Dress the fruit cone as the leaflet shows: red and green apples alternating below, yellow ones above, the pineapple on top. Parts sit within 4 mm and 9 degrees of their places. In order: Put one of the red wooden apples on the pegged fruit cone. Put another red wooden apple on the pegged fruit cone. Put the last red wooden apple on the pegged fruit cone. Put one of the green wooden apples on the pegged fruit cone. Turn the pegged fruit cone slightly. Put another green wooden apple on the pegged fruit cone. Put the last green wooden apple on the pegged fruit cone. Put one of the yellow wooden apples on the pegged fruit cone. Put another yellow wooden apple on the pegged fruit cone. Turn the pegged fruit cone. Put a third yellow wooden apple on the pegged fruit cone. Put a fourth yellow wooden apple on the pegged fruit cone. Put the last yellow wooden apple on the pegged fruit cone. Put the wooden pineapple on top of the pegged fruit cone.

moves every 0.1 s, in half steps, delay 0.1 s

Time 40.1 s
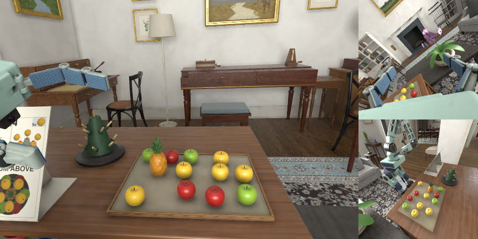C519 R465519317596516477473536411138e385435284

hold
R500494500
R500480500e502480499
R500464500e500464500
R500454500e502454499
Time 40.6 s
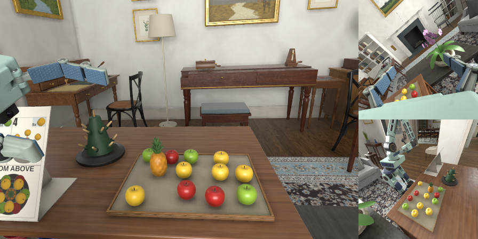C519 R465516316596516477473536411138e386433284

R500450500e507452496
R500454500e504456499
R500466500e489466505
R500484500e484482509
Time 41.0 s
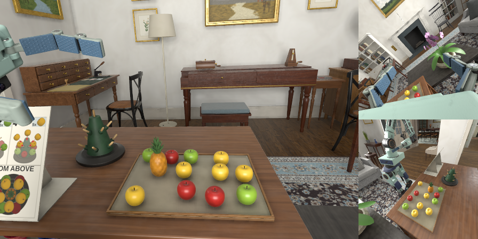C519 R465506317596517477473536411138e387423283

hold
hold
hold
hold
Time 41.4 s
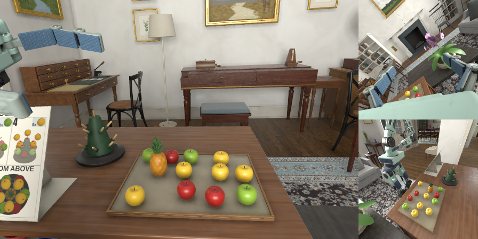C519 R465505316596516477473536411138e384421284

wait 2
R499504502501502502500
R497510503499502504500
R495514504498504507500e510498512
R493516504498506509500e515496516
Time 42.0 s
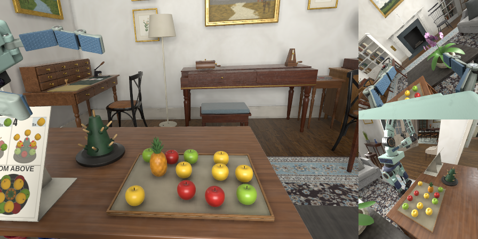C519 R464506317596518476471536411138e384421285

R491520507499506511500e516496520
R486526510499508513500e517496522
R484530511499510517500e522498525
R483532513499510519500e526496526
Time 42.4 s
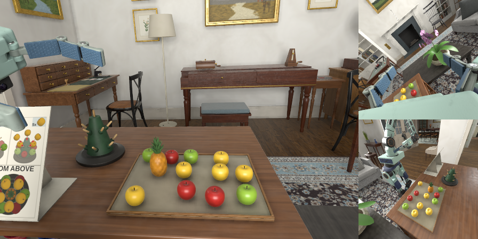C519 R462511318593525471464532412138e387421289

R481534514500510521500e531494527
R476538517501512525500e533494528
R473538522501514527500e537494529
R470536525502514529500e541494528
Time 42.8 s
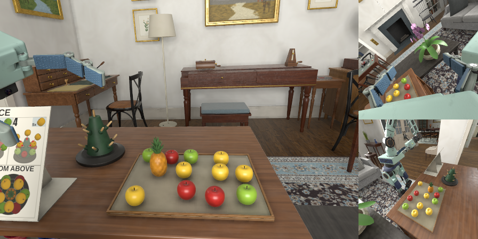C519 R458518321585538464453526416138e393420295

R466532526504514530500e546492522
R463530531505514532500e547492520
R462526536507514533500e549492517
R462520540509514533500e549492513
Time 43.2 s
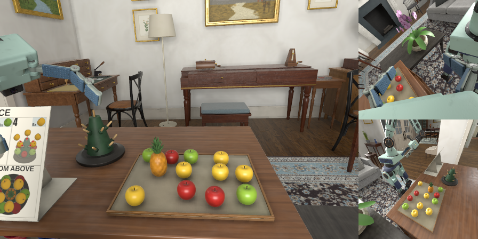C519 R451526327571556457439516422138e402419301

R461514545509512533500e551492510
R460510549512512534500e552492506
R464506554516514535500e550492500
R468504561524516533500e549492496
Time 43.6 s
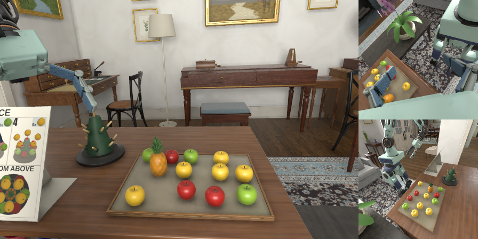C519 R442529337550574455429505429138e413417304

R472504570532520530500e547490491
R480506583542528530500e546488485
R493510598553536526500e543488477
R506506609560544522500e538488472
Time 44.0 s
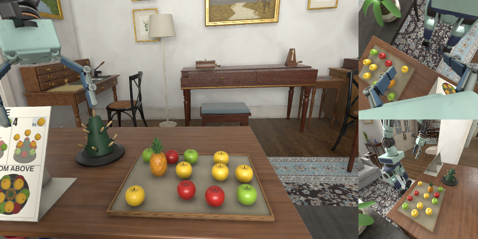C519 R436531353525591468418503442138e422416303

R518498607559546518500e531490470
R526490599556544515500e524490468
R531484587551542512500e518490470
R537476577547540512500e515490471
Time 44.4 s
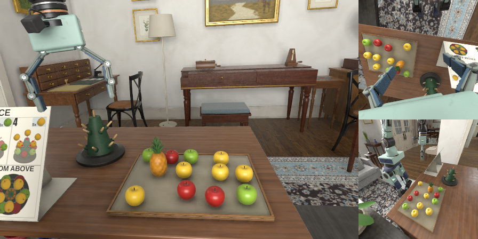C519 R439531375508600504404509475138e429414298

R540474566543536511500e511492474
R539472555538532508500e508494477
R534474544531526508500
R528478533524520505500
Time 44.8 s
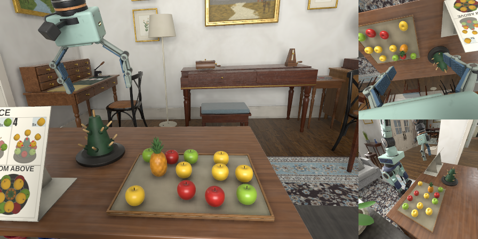C519 R448525390506594533400505505138e432412293

R524480524520516503500
R517486516513512502500
R509494508507506502500
R505498505
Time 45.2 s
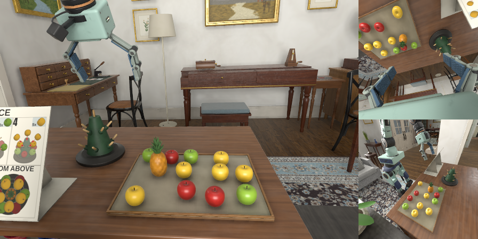C519 R453521396508589545402500518138e432412290

hold
hold
hold
B503503496
B510509485
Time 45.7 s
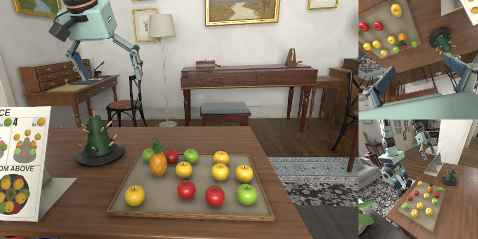C519 R453521396508588546402500518138e432412290

B520517470
R497502503 B528524458
B533527452
B533527452
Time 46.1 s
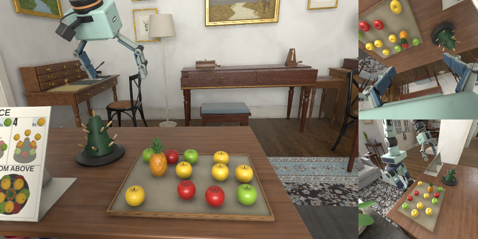C519 R457521401512588545403500526138e428412297

B528524458
B521519467
B512510482
hold
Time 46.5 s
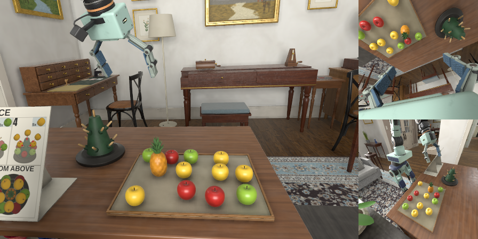C519 R463521408518589543407500538138e422412308

hold
hold
hold
hold
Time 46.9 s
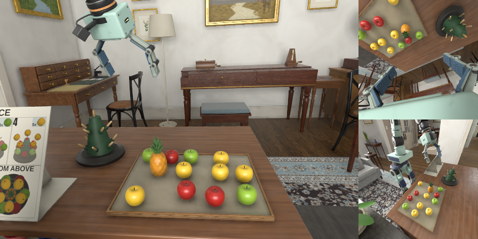C519 R464521408518588543408500539138e421412309

hold
R512516493502502499460
R525536487504504495460
R541556478505508493460
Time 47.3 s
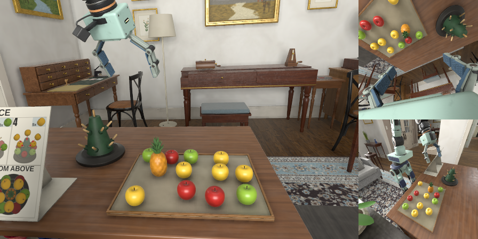C519 R465522408519588543408500539138e422412310

R551568473507510492460
R555576471508510493460
R555576468508510493464
R557578467506508494500
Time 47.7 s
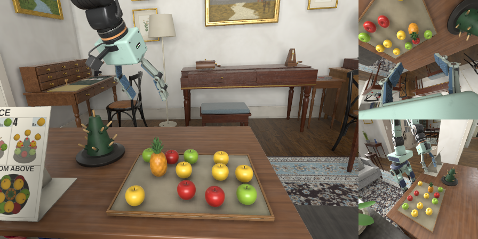C519 R475536402526585546411503545092e426414315

R555576468505508497500
R557578467505508497500
R555578468505508497500
R555578468504506500500
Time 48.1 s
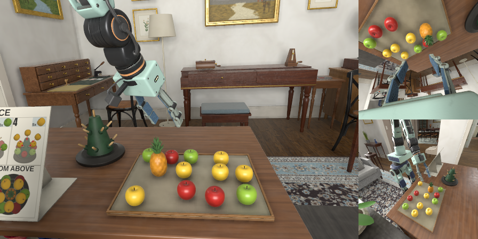C519 R487552395531582548414503551070e438420323

R554578466503506501500
R553576467504506503500
R546576466502506504500
R530562470501504502500
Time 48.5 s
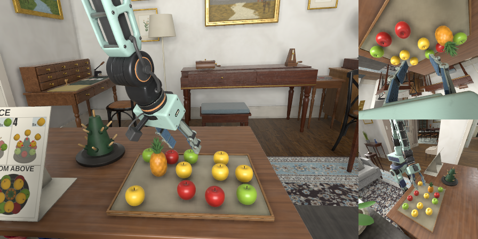C519 R498569388533581549416501555070e456431327

R511542478
R501522488
R498508496
hold
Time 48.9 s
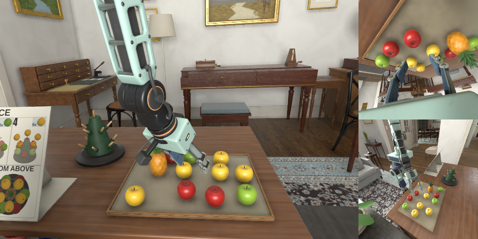C519 R502579383533581549417500556070e464438329

hold
R492522489
R484546479
R481558474
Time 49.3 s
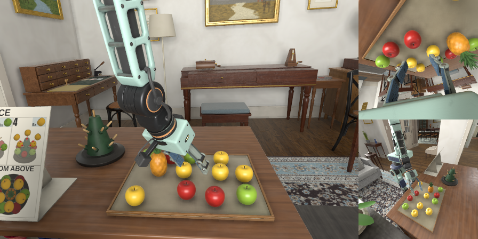C519 R501581382533581549417500556070e464439330

R480554472
R483542477
R489530483
R495516491
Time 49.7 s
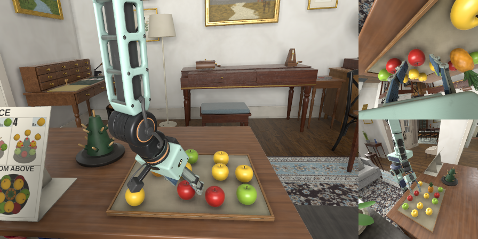C519 R497592377533581549417500556070e469448334

R498506496
hold
R500500500500500500473
hold
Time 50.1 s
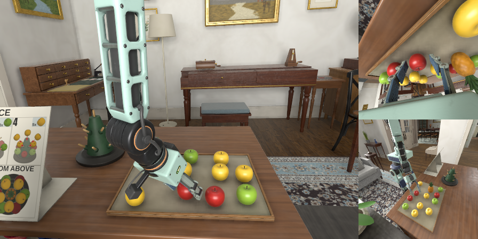C519 R496594375533581549417500556070e470449335

hold
hold
hold
hold
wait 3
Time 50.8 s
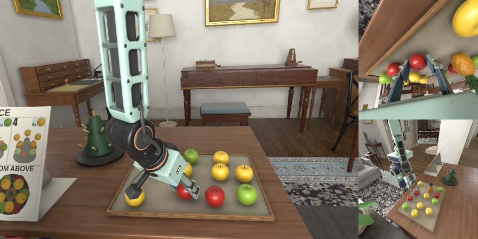C519 R496594376533581549417500556050e470449335

hold
R500500500500500500492
hold
hold
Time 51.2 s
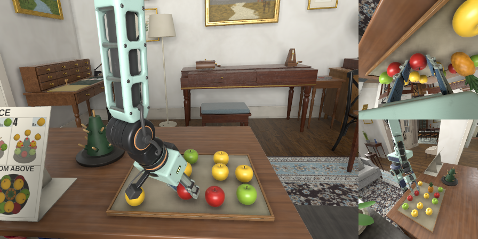C519 R496594376533581549417500556050e470449335

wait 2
R500476500
R497450504497498499500
R487424518490490494500
R476408536484480488500
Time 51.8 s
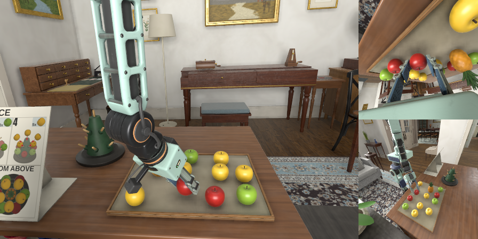C519 R496589376533581548417501556050e467444333

R468404547478476485500
R467408549478474485500
R466410555478472485500
R461412555476472486500
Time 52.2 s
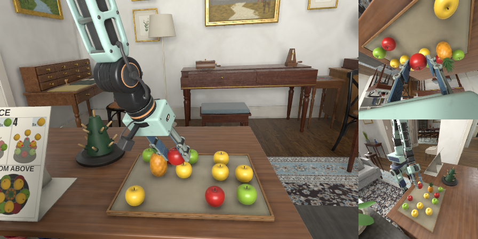C519 R490569385533584542410516539050e445428332

R455414560476472486500
R450424563477472487500
R442436565478472489500
R432446568478472489500
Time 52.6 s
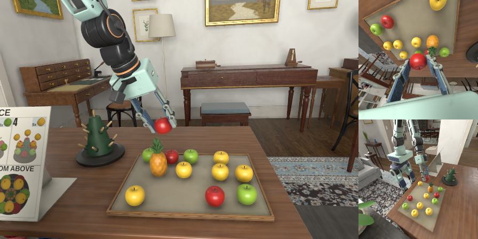C519 R481551397533588534406530515050e423420331

R426460569477470487500
R422474570478470489500
R417484570477470492500
R414490572477470492500
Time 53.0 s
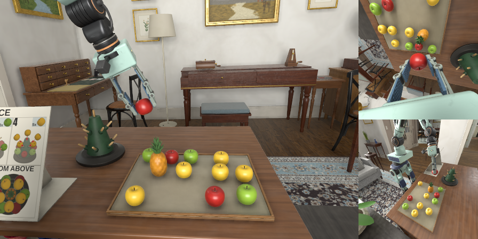C519 R466542412534590526408538489050e411421335

R414492569477470492500
R413492570478468494500
R413492567479468495500
R414492569478468496500
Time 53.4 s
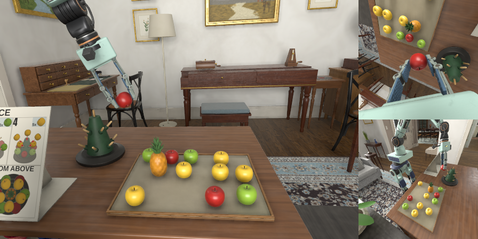C519 R448540428534592517416538462050e404428343

R414492569478468496500
R413494570478470498500
R413496567483472498500
R412500568486476499500
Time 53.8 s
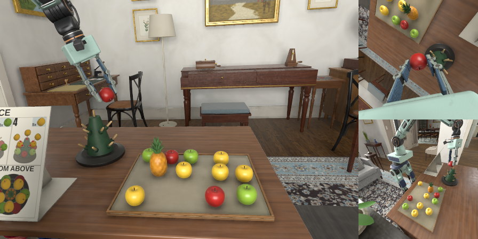C519 R429538443533594509428531437050e401439355

R413512565493486499500
R414530560
R417554549
R426574535
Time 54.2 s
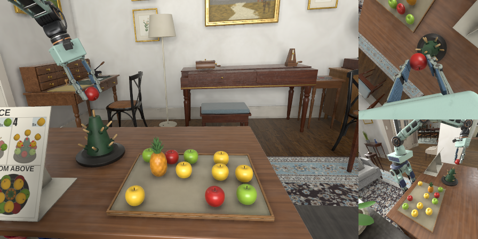C519 R411541456533594505436526427050e395457367

R439590522
R449598511501500502500
R457602505
R462602502
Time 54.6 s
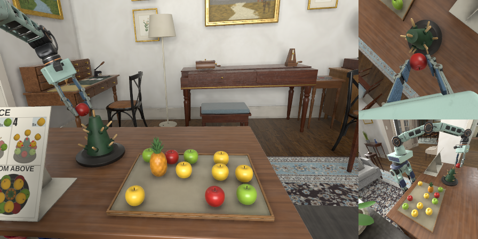C519 R397560462533594505436526428050e389476373

R478580501
R492556498
R499526498
hold
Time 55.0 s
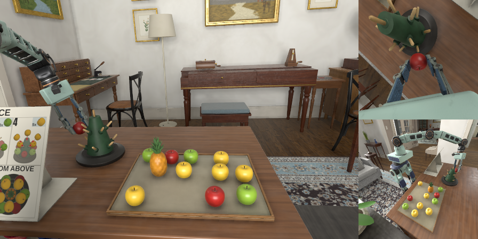C519 R392577461533594505436526428050e386488374

hold
hold
R502500499
R503504496
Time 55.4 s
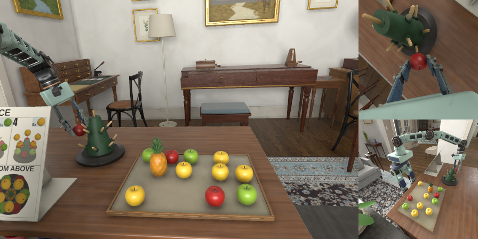C519 R392578461532594506436526428050e386488374

R504506495
R503506494
R505506493
R506506494
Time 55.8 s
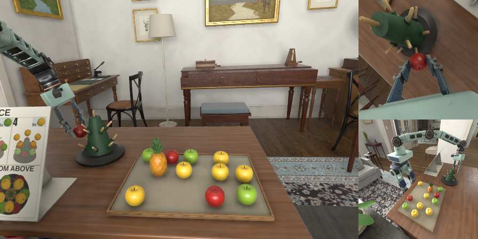C519 R393580460532594506436526428050e386486374

R509506495
R509506495
R507506496
R509508495
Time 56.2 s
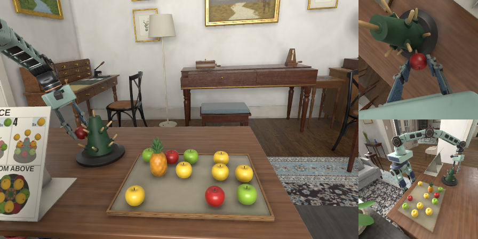C519 R394581459532594506436526428050e387484374

R509508495
R507508496
R507506496
R509506495
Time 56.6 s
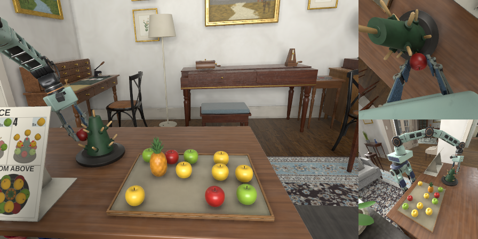C519 R396583458532594506436526428050e387483374

R509508495
R507508496
R507506496
R507506496
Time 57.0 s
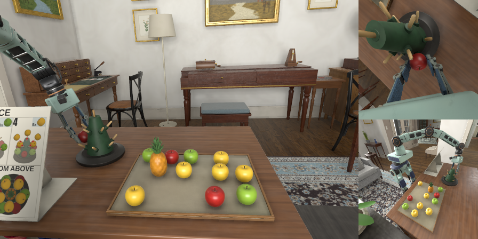C519 R398584457532594506436526428050e387482374

R505506497
hold
hold
R500500500
R500500500500500500500
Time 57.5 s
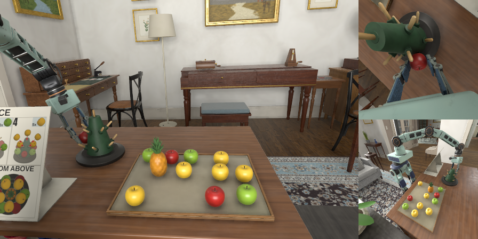C519 R398585457532594506436526428050e388481374

hold
hold
R500500500500500500514
hold
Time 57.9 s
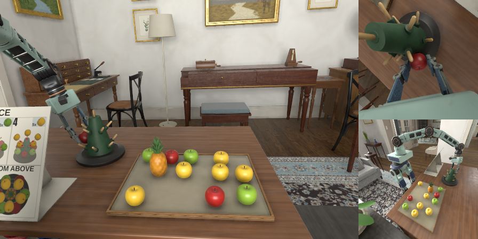C519 R398585457532594506436526428050e388481374

hold
hold
R500496500
R495478498
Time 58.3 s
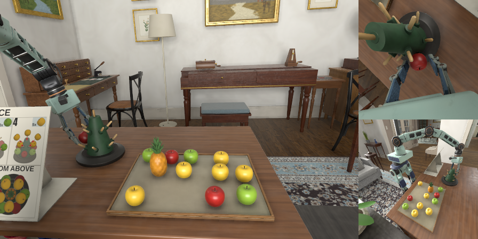C519 R398585457532594506436526428064e388481374

R487454498500504500500
R481426503504514503500
R480404513509522504500
R481394519510526506500
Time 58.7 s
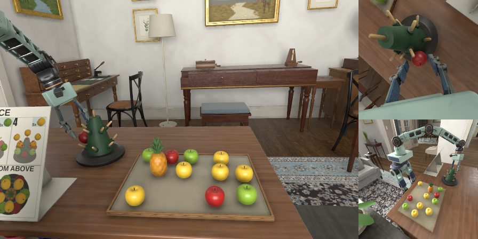C519 R396576457532595506433527431064e387476372

R482396521510530506506
R491394521510532506500
R506400515510530506500
R534408504510530506500
